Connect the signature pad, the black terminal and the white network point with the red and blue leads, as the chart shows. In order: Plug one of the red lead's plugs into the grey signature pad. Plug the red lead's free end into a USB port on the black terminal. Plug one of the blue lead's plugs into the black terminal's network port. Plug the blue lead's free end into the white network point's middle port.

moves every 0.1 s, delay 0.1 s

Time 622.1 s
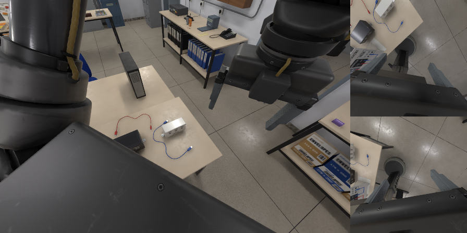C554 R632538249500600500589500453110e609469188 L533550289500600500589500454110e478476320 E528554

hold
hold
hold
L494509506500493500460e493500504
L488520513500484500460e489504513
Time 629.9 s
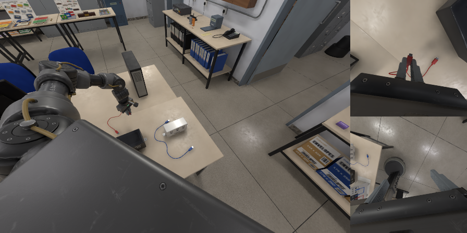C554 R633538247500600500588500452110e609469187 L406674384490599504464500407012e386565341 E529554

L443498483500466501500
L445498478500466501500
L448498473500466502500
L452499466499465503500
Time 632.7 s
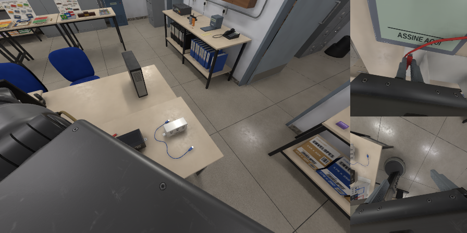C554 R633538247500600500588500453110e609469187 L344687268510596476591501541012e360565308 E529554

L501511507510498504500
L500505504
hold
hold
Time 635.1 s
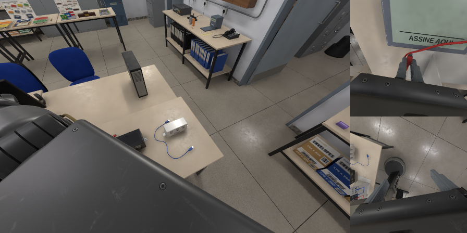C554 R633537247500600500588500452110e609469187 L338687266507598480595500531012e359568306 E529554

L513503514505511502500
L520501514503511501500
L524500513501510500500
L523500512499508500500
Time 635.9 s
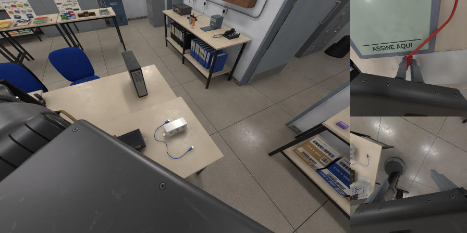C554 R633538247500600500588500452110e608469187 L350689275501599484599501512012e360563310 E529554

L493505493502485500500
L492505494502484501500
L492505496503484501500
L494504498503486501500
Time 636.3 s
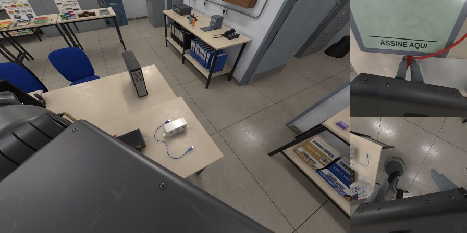C554 R633537247500600500588500452110e609469187 L347692272504599487594500533012e360567308 E529554

L495503499502490501500
L497501499501494501500
hold
hold
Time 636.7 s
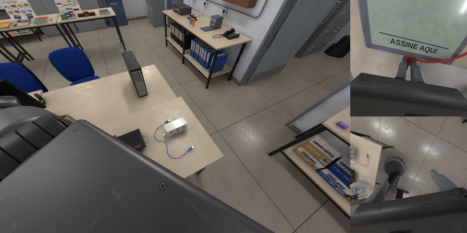C554 R633538247500600500588500452110e609469187 L345693272504599490590500545012e360570306 E529554

L500500500
hold
hold
hold
L500500501
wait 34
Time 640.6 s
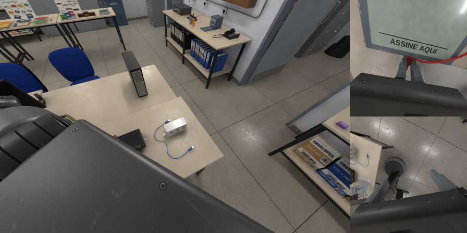C554 R633538247500600500588500452110e609469187 L345693272504599490590500544012e360570306 E529554

hold
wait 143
L503496498496505498500
L505492497491510496500
L507484496486514495500
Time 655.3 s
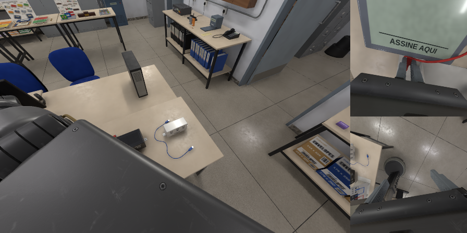C554 R633538247500600500588500452110e609469187 L346692272505599489591500542012e360569307 E529554

L508477496483515494500
L506467498483511495500
L503462501485505496500
L497462501489499497500
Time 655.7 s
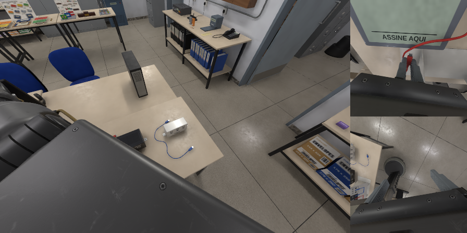C554 R633538247500600500588500452110e609469187 L348681270508593465597500524012e359555310 E529554

L489469498493493498500
L477480492497488499500
L468490488501486500500
L461498483504488501500
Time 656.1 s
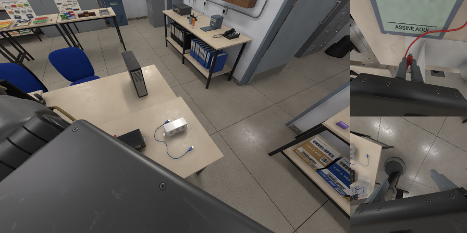C554 R633538247500600500588500452110e608469187 L344671270514590458595500532012e358549310 E529554

L459502480505492502500
L462507479506496503500
L467512480507498503500e495537474
L477522484508499503500e495532468
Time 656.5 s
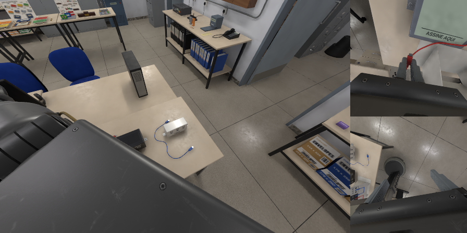C554 R633537247500600500588500452110e609469187 L327672261516593466590500544012e358565304 E529554

L486530489509500504500e497530470
L497537498509500505500
L506536506509500505500
L516527514508500504500
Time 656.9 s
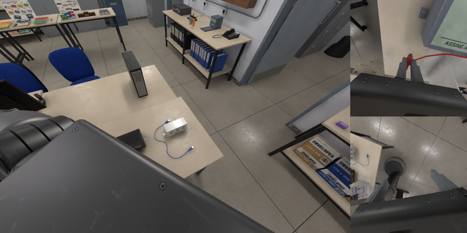C554 R633538247500600500588500452110e609469187 L322684259512597477590500545012e357576295 E529554

L523515518506501504500
L531504523504506503500
L538499524503512501500
L541497524501518500500
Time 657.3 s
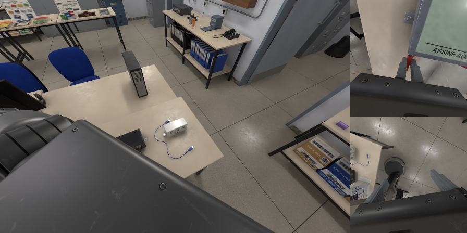C554 R633538247500600500588500452110e609469187 L331690265507599485591500542012e358573300 E529554

L540498521500522500500
L534498518500521500500
L526499513500515500500
L513502505500503500500
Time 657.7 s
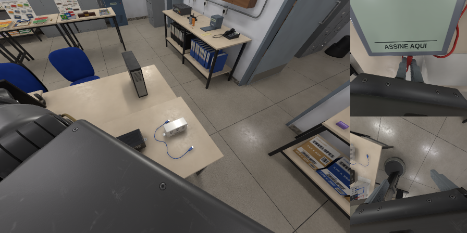C554 R633538247500600500588500452110e609469187 L346689273502599485599500515012e359564308 E529554

L502504497500493500500
L495506493501487499500
L493506493502485500500
L492505494502484500500
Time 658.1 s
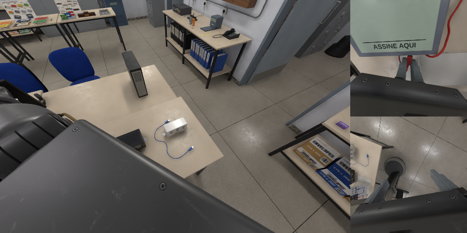C554 R633538247500600500588500452110e609469187 L349690274503599485598500519012e359565308 E529554

L493505496503485501500
L493504498503487501500
L495502499502490501500
L497501500501494501500
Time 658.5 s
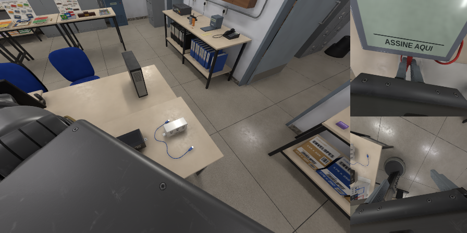C554 R633538247500600500588500452110e609469187 L346693272505599490591500541012e359569305 E529554

hold
hold
hold
L499499501
L497499501
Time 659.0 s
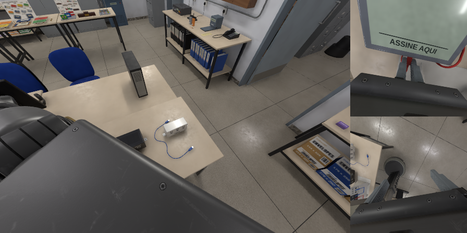C554 R633538247500600500588500452110e609469187 L345693272504599490590500544012e359569305 E529554

L497500502
L498500502
L498500503
L498500504
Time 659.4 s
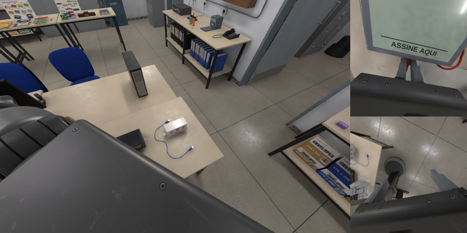C554 R633538247500600500588500452110e609469187 L344693273504599490590500544012e359569305 E529554

L497500506
L496500509
L495500510
L495500511
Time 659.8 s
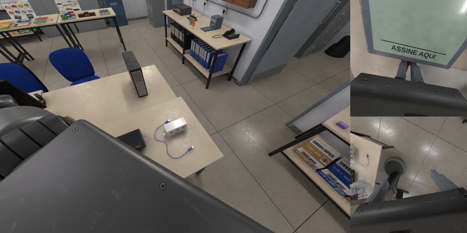C554 R633538247500600500588500452110e608469187 L343693274505599489590500544012e359569306 E529554

L494500511
L495500509
L498500504502500501500
L499500501
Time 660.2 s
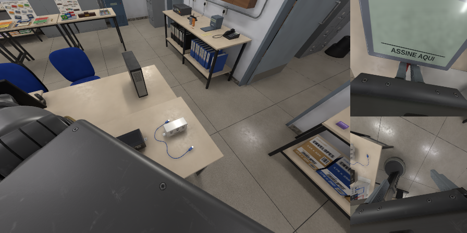C554 R633538247500600500588500452110e608469187 L343693275505599489590500544012e359568306 E529554

L500500499
L501500498
hold
hold
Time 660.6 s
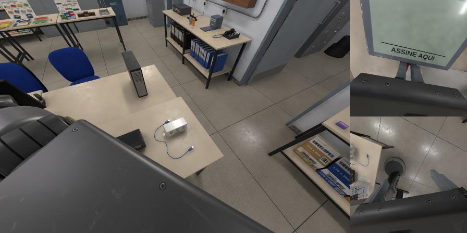C554 R633538247500600500588500452110e609469187 L343693274504599491590500544012e359569305 E529554

hold
L502500498500500500514
L502500498500500500511
L501499499
hold
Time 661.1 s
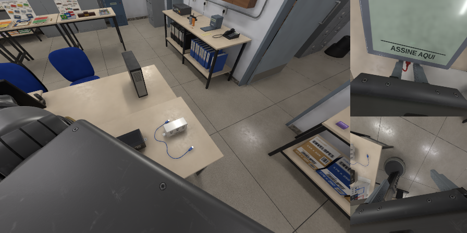C554 R633538247500600500588500452110e609469187 L343693274504599491590500544023e359569305 E529554

L499495501
L499487501
L495475501498503499500
L490465500496506497500
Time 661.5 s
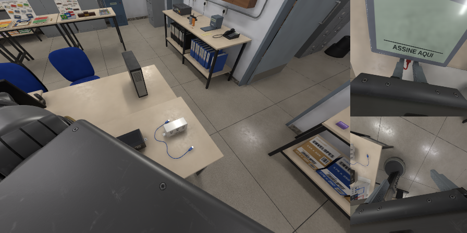C554 R633538247500600500588500452110e609469187 L343688274504599490590500543023e359564306 E529554

L483463500493510495500
L477470498490514494500
L477479501489516494512
L483487506490515495500
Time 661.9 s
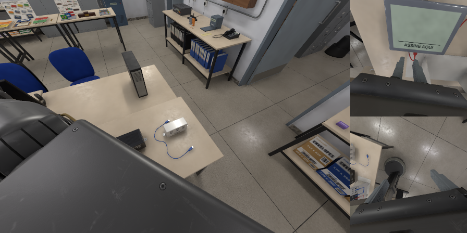C554 R633538247500600500588500452110e609469187 L334675274509597477596498526023e358554309 E529554

L494494517494513497500
L505499526498512499500
L516502537502511501500
L526504543505510502500
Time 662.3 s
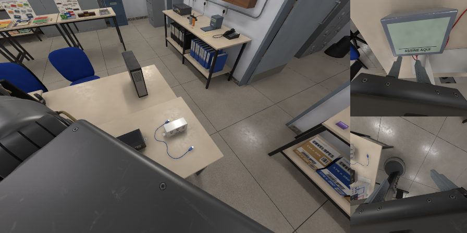C554 R633538247500600500588500452110e609469187 L334674282507595471599496511035e359551311 E529554

L531506548507509502500
L534508549508507502500
L533509549508507501500
L533510549508508501500
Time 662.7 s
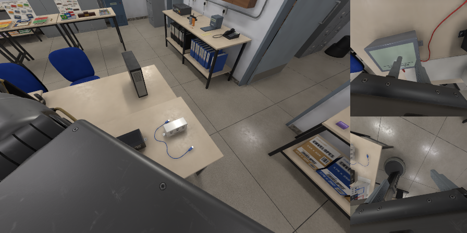C554 R633538247500600500588500452110e609469187 L346676301501598480600498499035e360546313 E529554

L531512548506508501500
L531514550505509501500
L528515549504511500500
L527517548502512500500
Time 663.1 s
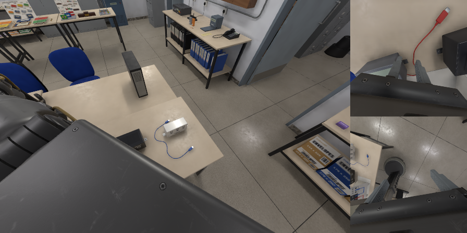C554 R633538247500600500588500452110e609469187 L359681321498599488599500487035e361550314 E529554

L529515546501514500500
L533511542500516500500
L531508532500515500500e511523511
L527511523500512500500e512521511
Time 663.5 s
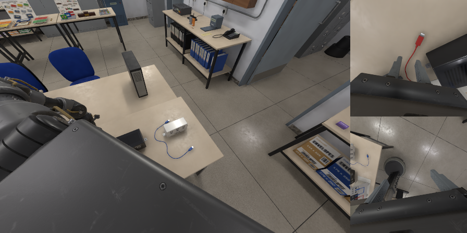C554 R633538247500600500588500452110e609469187 L371687339497599490594500466035e364561317 E529554

L518515514500508500500e512519511
L510518506500505500500e510519507
L504516503e506515502
hold
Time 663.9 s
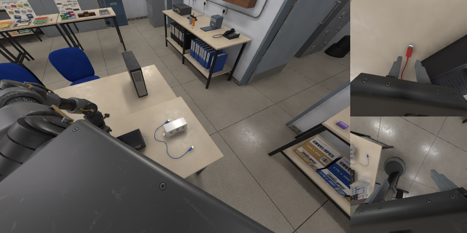C554 R633538247500600500588500452110e609469187 L378694344496599490590500457035e369571321 E529554

hold
hold
hold
hold
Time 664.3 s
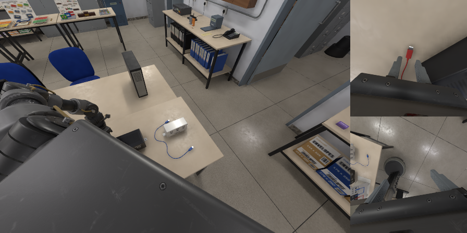C554 R633538247500600500588500452110e609469187 L378694345496599491590500457035e369571321 E529554

hold
L500508500500501500500
L500515500
L501519500
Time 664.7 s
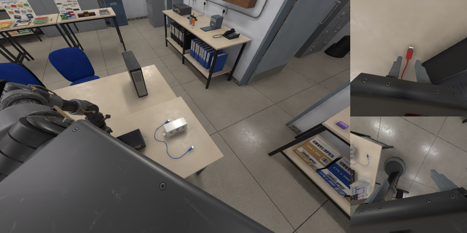C554 R633538247500600500588500452110e609469187 L378697345496599490590499456035e370574322 E529554

L500518500
L500515500
L500511500
hold
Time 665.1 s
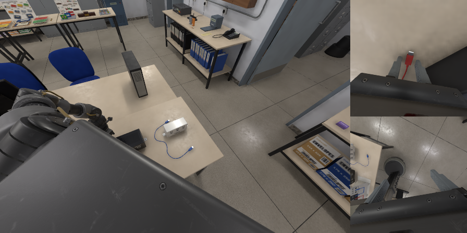C554 R633538247500600500588500452110e609469187 L378703345496599490590500456035e372579322 E529554

L500502499
hold
L500500500500500500473
hold
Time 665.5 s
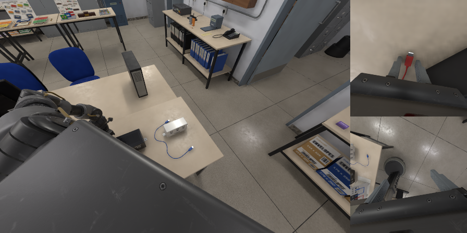C554 R633538247500600500588500452110e609469187 L378704344496599491590500456035e372580322 E529554

hold
hold
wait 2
L500498500
L500490500
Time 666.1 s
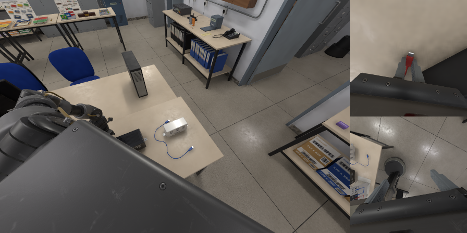C554 R633538247500600500588500452110e609469187 L378703345496599490590500456016e372580322 E529554

L500481500
L500478500
L500481499
L500489499
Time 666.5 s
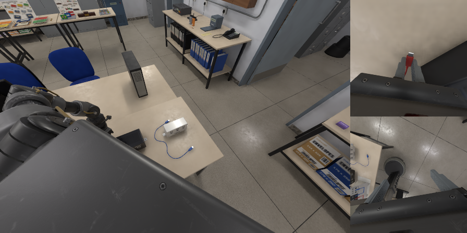C554 R633538247500600500588500452110e609469187 L378696345496599491590500456016e369573321 E529554

L500496500
hold
hold
L500491500
